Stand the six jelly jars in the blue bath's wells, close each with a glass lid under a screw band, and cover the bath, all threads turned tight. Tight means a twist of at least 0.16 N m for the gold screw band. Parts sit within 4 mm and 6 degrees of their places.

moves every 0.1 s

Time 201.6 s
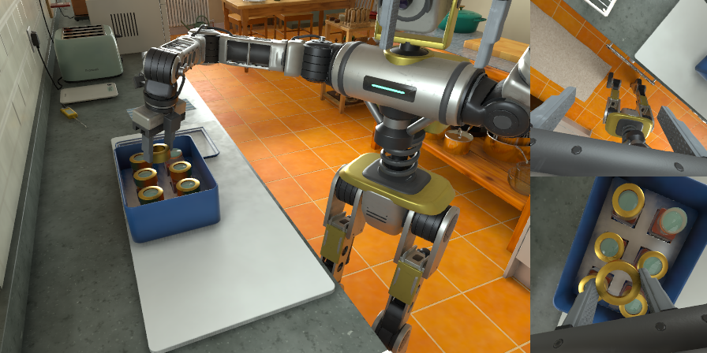C533 R439613449478597512550501587053e461568511 L553536374500600500425500567110e618507390

R500509555501481499500
R500509554500481500500
R500510551500482500500
R500512543500484500500
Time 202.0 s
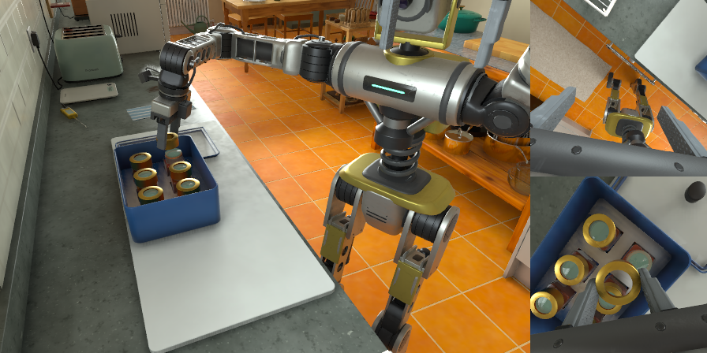C533 R439617472476597505525501597053e470572535 L553536374500600500425500567110e618507390

R500513530501486500500
R500511517501491500500
hold
R500501501500499499500
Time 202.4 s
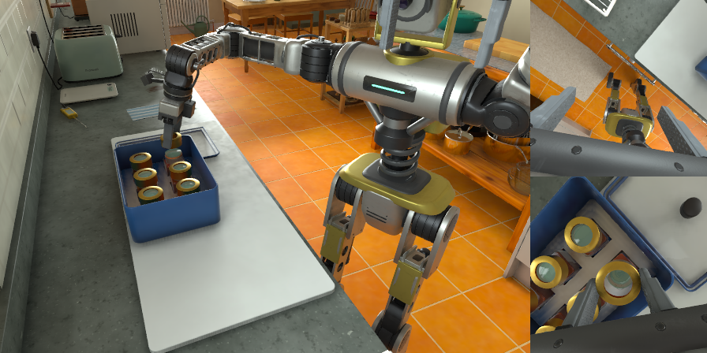C533 R439620478475597503514500599053e476574544 L553536374500600500425500567110e618507390

R500500500
R500500500500500500500
R500506500
R500516500
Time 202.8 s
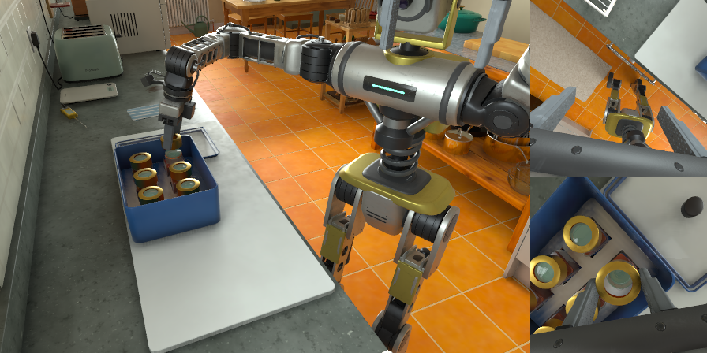C533 R439622478476597503514500599053e476574544 L553536374500600500425500567110e618507390

R499521501
R500517500
R500511500
R500508500
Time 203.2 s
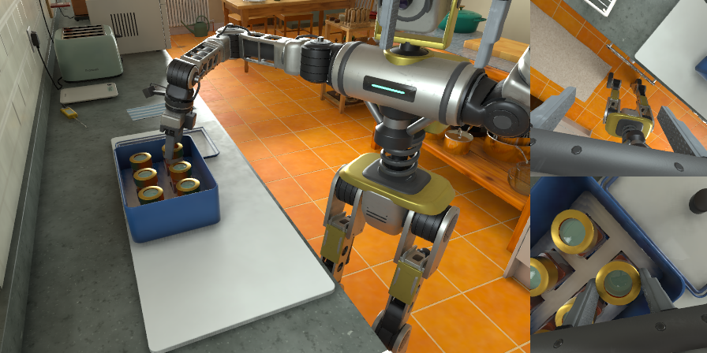C533 R439628478476597503514500599053e476574544 L553536374500600500425500567110e618507390

R500505500
R500502500
hold
R500500500
hold
R500500500500500500510
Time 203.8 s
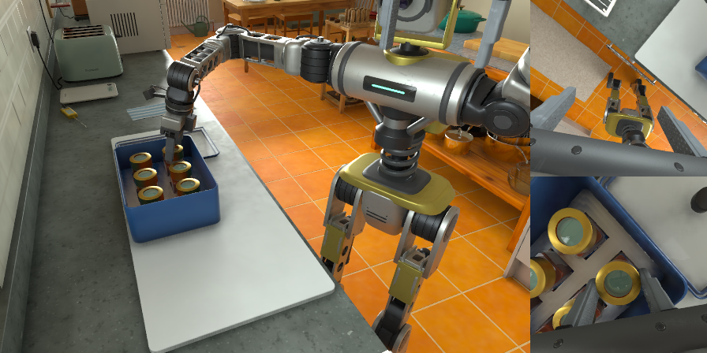C533 R439630478476597503514500599053e476574544 L553536374500600500425500567110e618507390

hold
hold
hold
R500500500499500498500
R500501500499500493500
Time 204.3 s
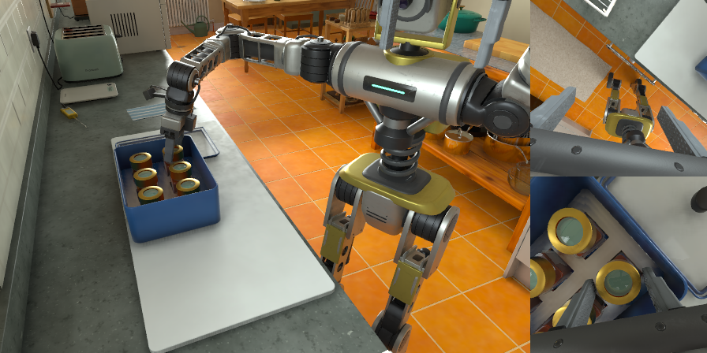C533 R439630478477597503514500599063e476574544 L553536374500600500425500567110e618507390

R500501500499500490500
R501501499498500489500
R501501499498500489500
R501502500499500489500
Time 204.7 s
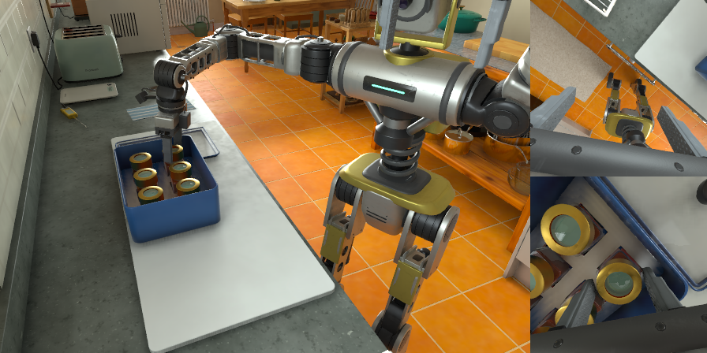C533 R439630478492600500514501599063e475574543 L553536374500600500425500567110e618507390

R500501500499500491500
R500500500
hold
hold
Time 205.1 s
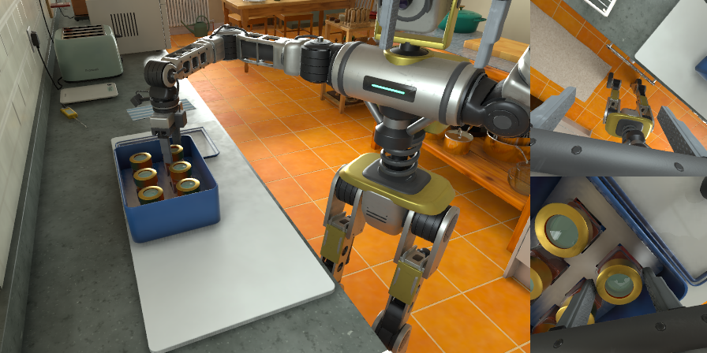C533 R439630478500600500514500599063e474574541 L553536374500600500425500567110e618507390

hold
R500501500500500500460
R500500500500500500460
R500500500500500500460
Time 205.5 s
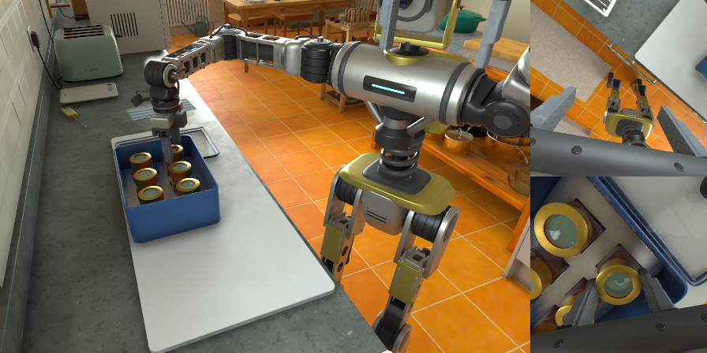C533 R439630478500600500514500599053e474574541 L553536374500600500425500567110e618507390

R500500500500500500490
R500501500500500500490
R500502500500500500490
R500503500500512500500
R500503500500533500500
R500503500500548500500
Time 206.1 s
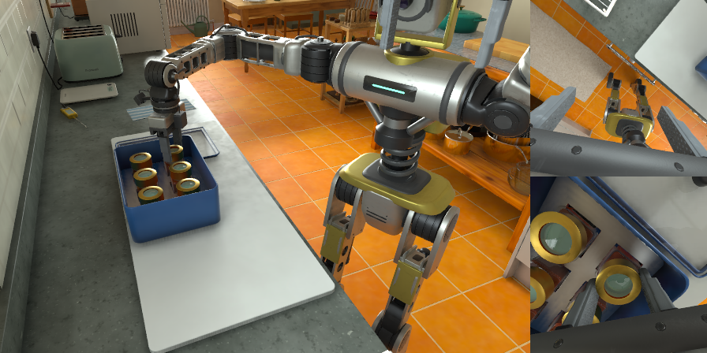C533 R439630478500600500534500594053e474574541 L553536374500600500425500567110e618507390

R500503500500553500500
R500503501500554500500
R500503501500555500500
R500503501500555500500
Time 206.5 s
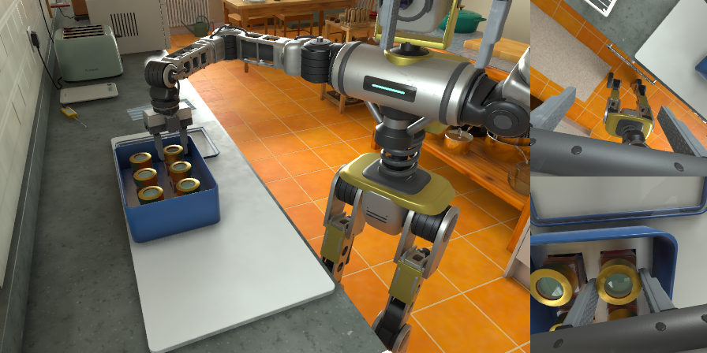C533 R439630478500600500590501543053e474574541 L553536374500600500425500567110e618507390

R500503501500555499500
R500503501500555499500
R500503501501555500500
R500503501501555500500
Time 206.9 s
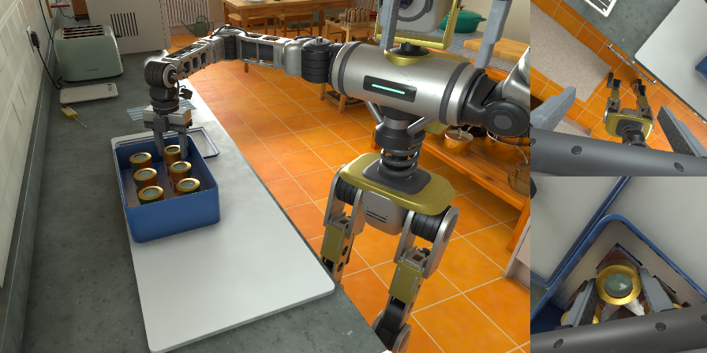C533 R439631478500600500597500476053e474575541 L553536374500600500425500567110e618507390

R501503501500555499500
R501503501500555499500
R501503501500554499500
R501503501500554499500
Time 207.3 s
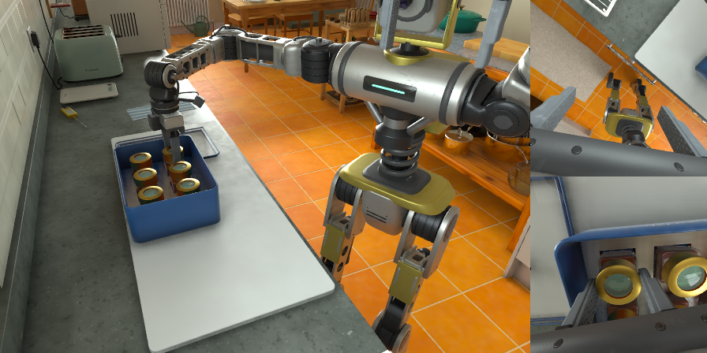C533 R439631478500600500551500414053e474575541 L553536374500600500425500567110e618507390

R501503500500555499500
R501503500500555499500
R501503500500555500500
R501503500500555500500
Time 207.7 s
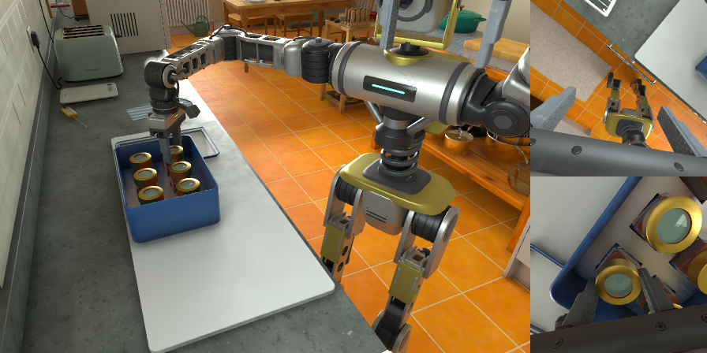C533 R439631478500600500465500406053e474575541 L553536374500600500425500567110e618507390

R501503500500555499500
R501503500500554499500
R501503500500554500500
R501503500500555500500
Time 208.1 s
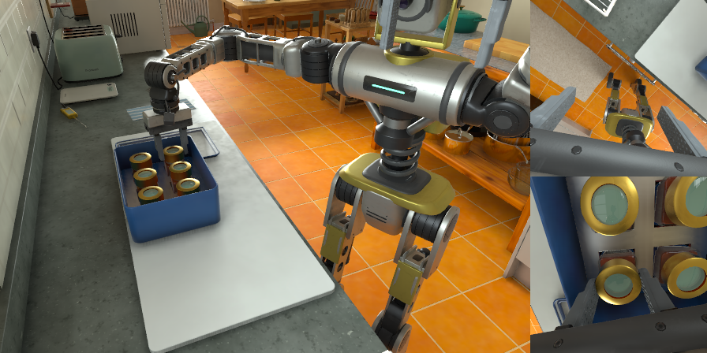C533 R439631478500600500409500458053e474575541 L553536374500600500425500567110e618507390

R500503500500555500500
R500503500500543500500
R500503500500522500500
hold
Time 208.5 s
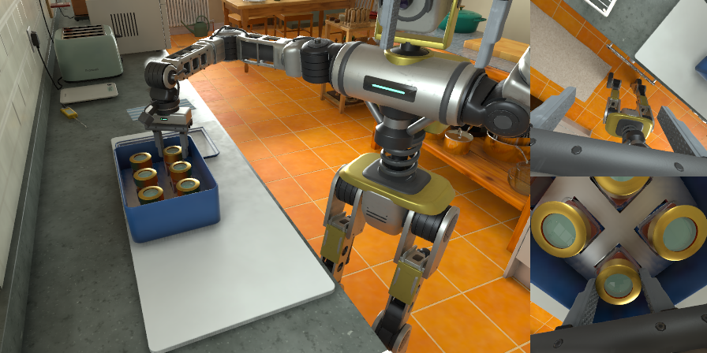C533 R439631478500600500401500515053e474575541 L553536374500600500425500567110e618507390

hold
R500500500
hold
hold
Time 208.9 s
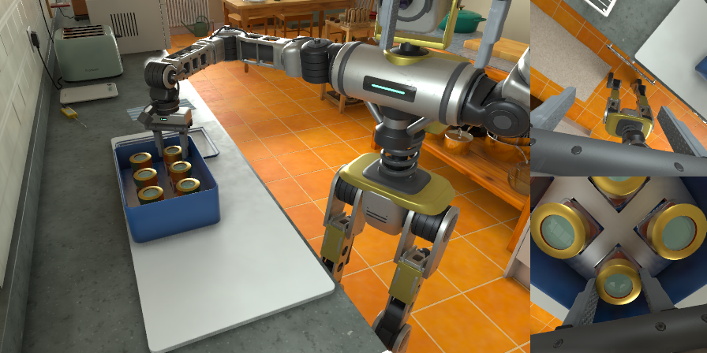C533 R439631478500600500401500516053e474575541 L553536374500600500425500567110e618507390

hold
R500500500500500500510
hold
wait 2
R500500500500498500500
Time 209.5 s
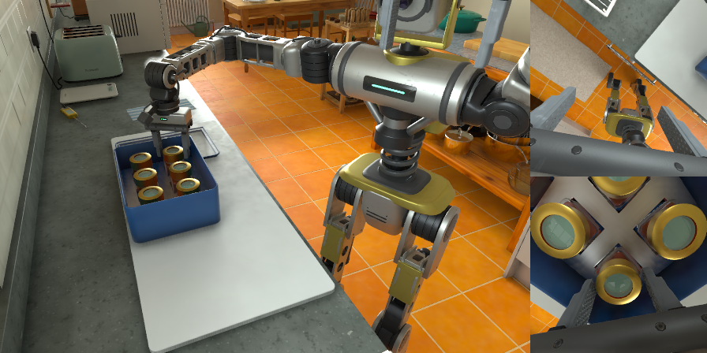C533 R439631478500600500401500516063e474575541 L553536374500600500425500567110e618507390

R500501500500482500500
R500502500500461500500
R500502499499448500500
R500501499499444500500
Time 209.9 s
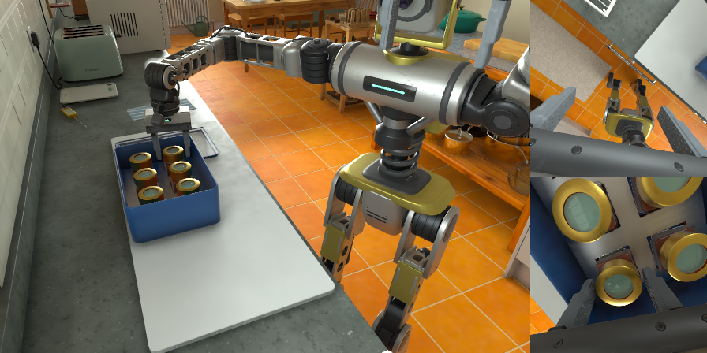C533 R439632478500600500405500469063e474575541 L553536374500600500425500567110e618507390

R500500500500444500500
R500500500500444500500
R500500500500444500500
R500500500500444500500
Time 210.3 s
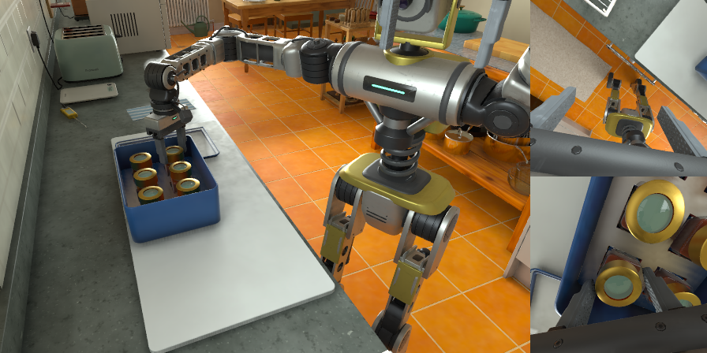C533 R439632478501600500458500409063e474575541 L553536374500600500425500567110e618507390

R500499500500444500500
R500499500500444500500
R500500501500444500500
R500500501500444500500
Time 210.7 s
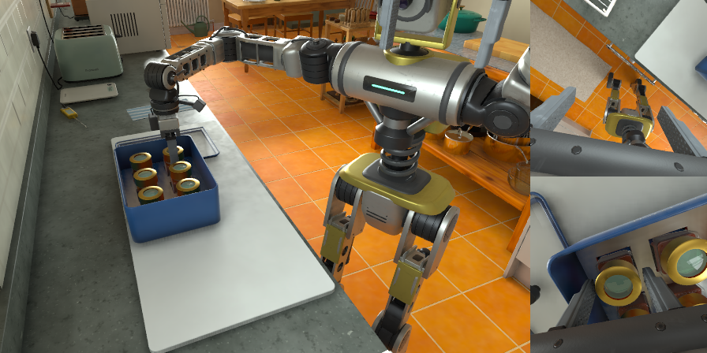C533 R439631478501600500537500407063e474575541 L553536374500600500425500567110e618507390

R500500500499444500500
R500500500499444500500
R500500500500444500500
R500500500500444500500
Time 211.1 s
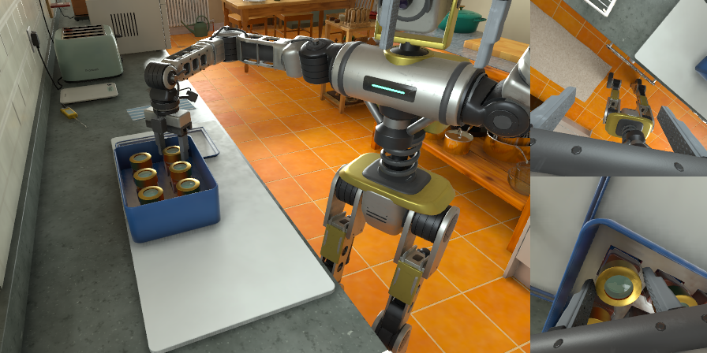C533 R439631478500600500593500464063e474575541 L553536374500600500425500567110e618507390

R500500500500444500500
R500499500500444500500
R500499500500444500500
R500500500500446500500
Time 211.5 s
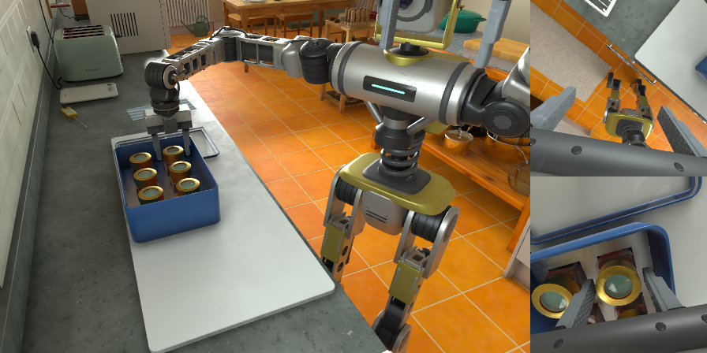C533 R439631478500600500590500543063e474576541 L553536374500600500425500567110e618507390

R500500500500463500500
R500500500500484500500
hold
hold
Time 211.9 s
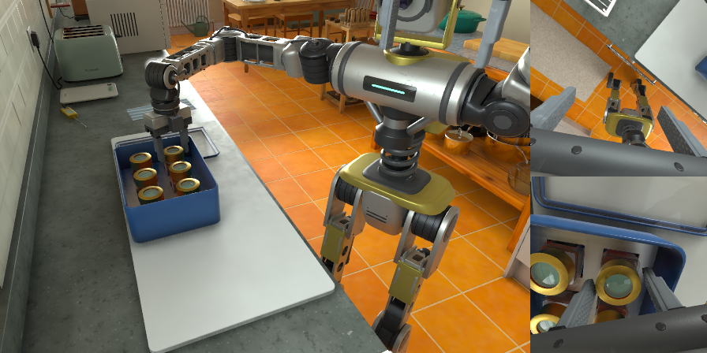C533 R439631478500600500571500571063e474576541 L553536374500600500425500567110e618507390

R500500500500500500484
hold
hold
hold
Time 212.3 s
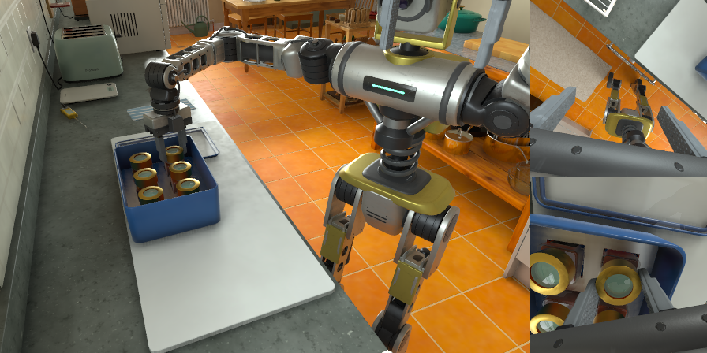C533 R439631478500600500571500571052e474576541 L553536374500600500425500567110e618507390

R500500500500502500500
R500500500500518500495
R500501500499538500500
R500501500499550500500
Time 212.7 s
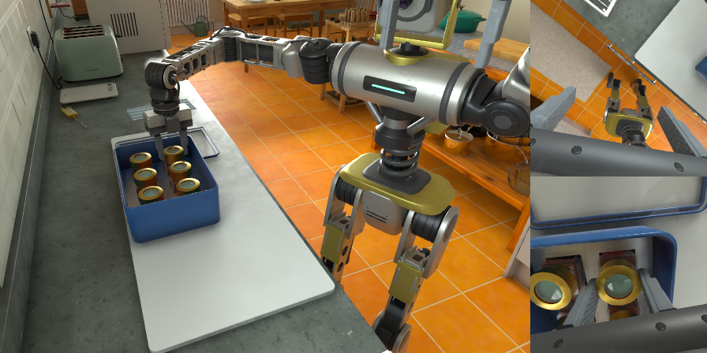C533 R439631478500600500591500541052e474576541 L553536374500600500425500567110e618507390

R499501500500553501500
R499501500500554501500
R499502500500554501500
R499502500500553501500
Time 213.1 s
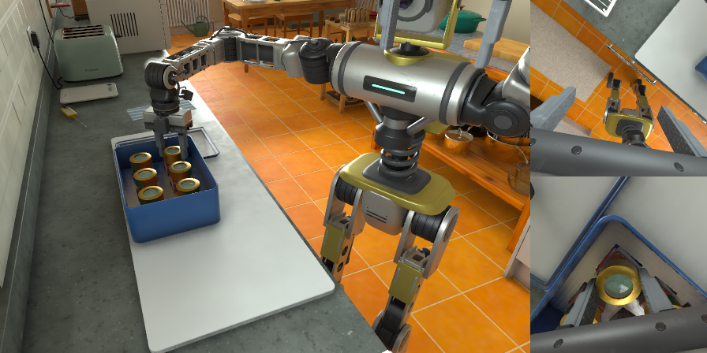C533 R439631478500600500594500465052e474576541 L553536374500600500425500567110e618507390

R499502500500553501500
R499502500500554501500
R499502500500554501500
R499502500500553501500
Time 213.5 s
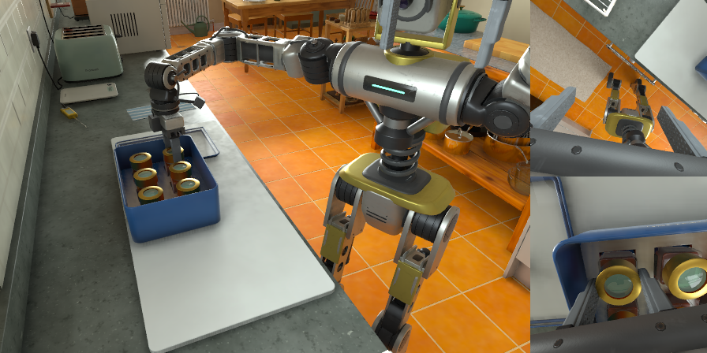C533 R439631478500600500542500409052e474576541 L553536374500600500425500567110e618507390

R499503500501553501500
R499503500501553501500
R499503500501554501500
R499503500500554501500
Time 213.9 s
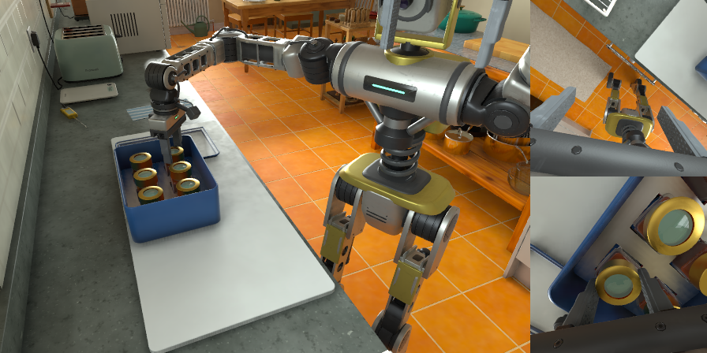C533 R439632478500600500466500406051e474576541 L553536374500600500425500567110e618507390

R499503500500553501500
R499503500500553500500
R499503500500553500500
R499504500500544500500
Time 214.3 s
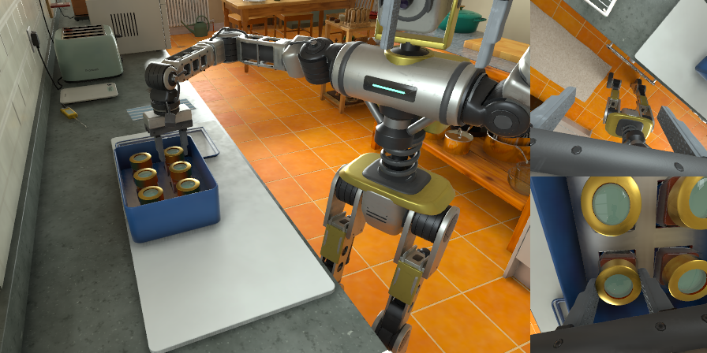C533 R439632478500600500411500455051e474576541 L553536374500600500425500567110e618507390

R499504500500533500500
R499503500500523500500
R499503500500517500500
R499503500500512500500
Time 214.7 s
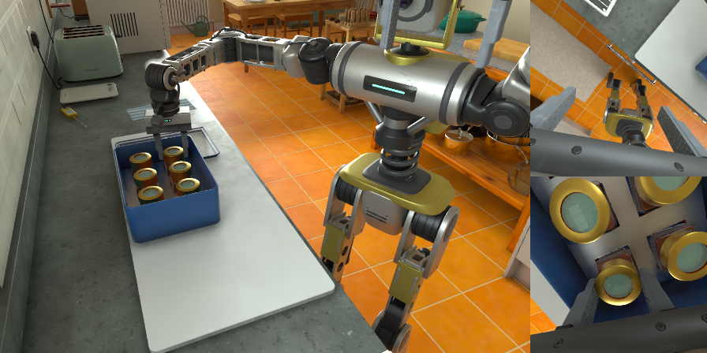C533 R439632478500600500402500482052e474576541 L553536374500600500425500567110e618507390

hold
hold
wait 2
R499500500500500500500
hold
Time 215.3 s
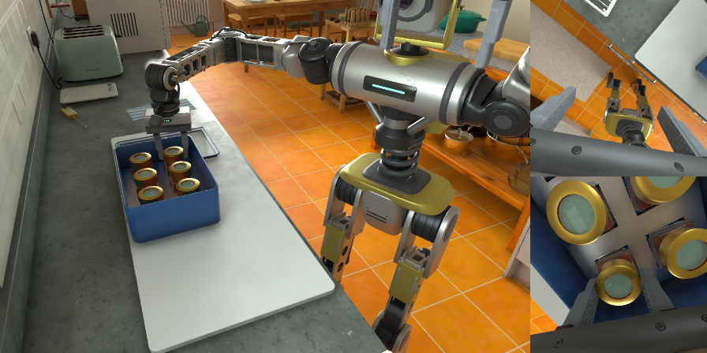C533 R439632478500600500401500484052e474576541 L553536374500600500425500567110e618507390

hold
hold
R500500500
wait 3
R500500500500500500511
hold
hold
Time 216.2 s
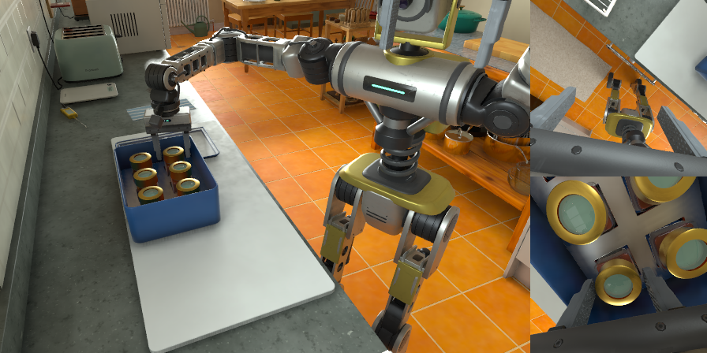C533 R439632478500600500401500484063e474576541 L553536374500600500425500567110e618507390

hold
R500499500
R499491501500502500500
R498480503
R495468512
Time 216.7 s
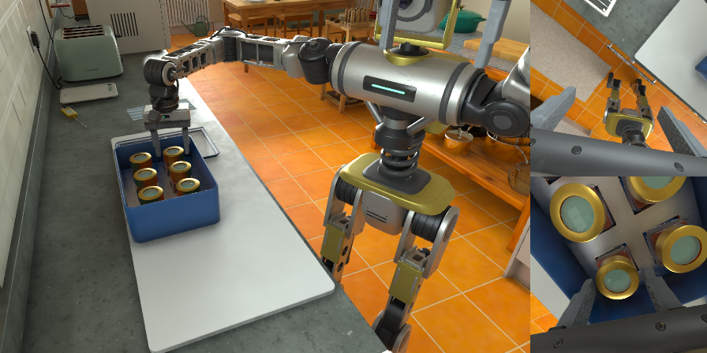C533 R439628479500600500401500486063e474576541 L553536374500600500425500567110e618507390

R491464523
R486479536
R482502546
R481519549
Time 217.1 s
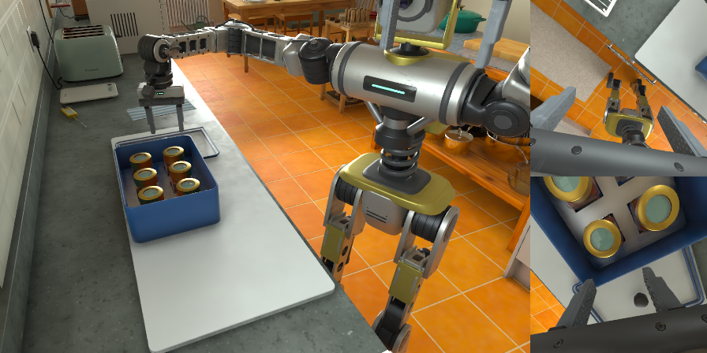C533 R433620493500600500401500486063e479571548 L553536374500600500425500567110e618507390

R482527547
R483528544
R484527541
R487522533
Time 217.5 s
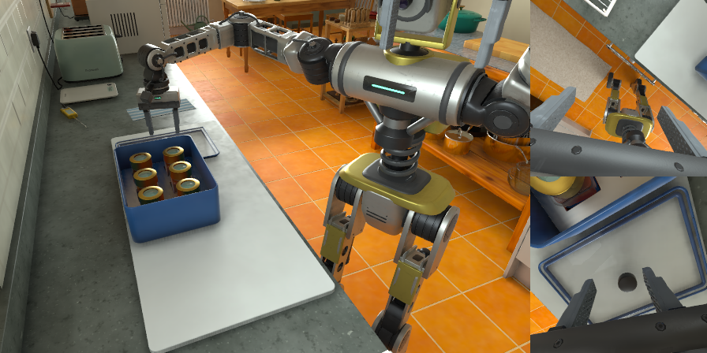C533 R427630509500600500401500486063e484567553 L553536374500600500425500567110e618507390

R491517524
R495509514
hold
hold
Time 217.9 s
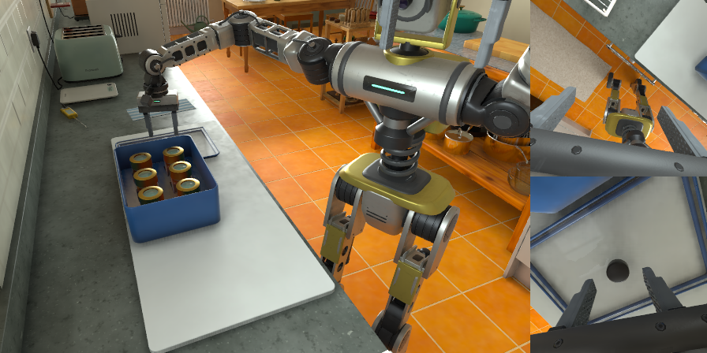C533 R423636518500600500401500486063e485567553 L553536374500600500425500567110e618507390

hold
hold
hold
R500500499
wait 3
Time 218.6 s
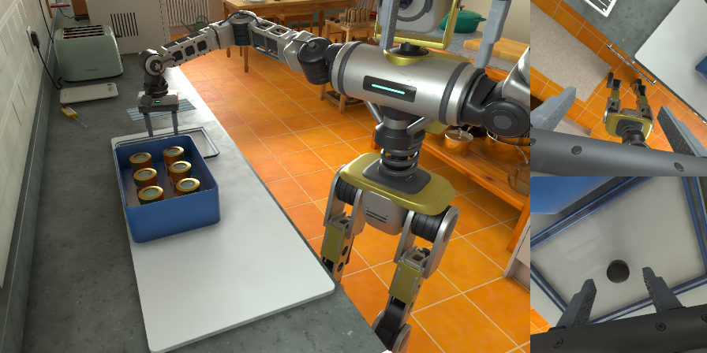C533 R423636518500600500401500486063e485567553 L553536374500600500425500567110e618507390

R501508499500500500487
R501516499
R500518499
R500514500
